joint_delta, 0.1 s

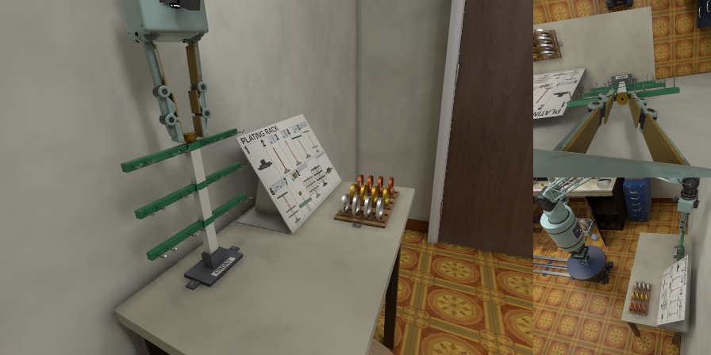R joints 5 57 52 0 71 -169, 1056 -83 331, 0 0 -100, 27 96 0, 39. Torso joints 157. Camera 622 302 404, 53 -78 -33, -84 -53 -10

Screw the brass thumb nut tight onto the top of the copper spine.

R500500500500500499461
